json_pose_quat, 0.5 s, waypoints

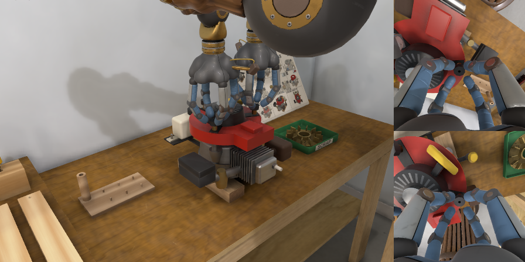R 582 -93 994, 0 0 -100, -80 -59 0, 34, tips 0 -27 178, 27 0 178, 0 27 179, -27 0 179. L 556 69 992, 0 1 -100, -99 15 0, 34, tips 0 27 179, 27 0 179, 0 -27 178, -28 0 179. Base. Camera -173 508 1373, 79 -41 -45, -48 -88 -4
{"right": {"position": [0.582, -0.093, 0.994], "rotation": [0.001, 0.893, -0.450, 0.000], "gripper": 0.034, "thumb": [0.000, -0.027, 0.178], "index": [0.027, 0.000, 0.178], "middle": [0.000, 0.027, 0.179], "ring": [-0.027, 0.000, 0.179]}, "left": {"position": [0.556, 0.069, 0.992], "rotation": [0.002, -0.652, 0.758, 0.003], "gripper": 0.034, "thumb": [0.000, 0.027, 0.179], "index": [0.027, 0.000, 0.179], "middle": [0.000, -0.027, 0.178], "ring": [-0.028, 0.000, 0.179]}, "base": [0.000, 0.000, 0.000]}

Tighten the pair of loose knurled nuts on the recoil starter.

{"right": {"position": [0.582, -0.093, 0.984], "rotation": [-0.002, 0.936, -0.353, -0.002], "gripper": 0.007, "thumb": [0.000, -0.019, 0.176], "index": [0.016, 0.000, 0.175], "middle": [0.000, 0.014, 0.174], "ring": [-0.015, 0.000, 0.174]}, "left": {"position": [0.555, 0.068, 0.983], "rotation": [0.002, -0.729, 0.684, 0.001], "gripper": 0.014, "thumb": [0.000, 0.015, 0.176], "index": [0.012, 0.000, 0.173], "middle": [0.000, -0.013, 0.173], "ring": [-0.011, 0.000, 0.174]}}
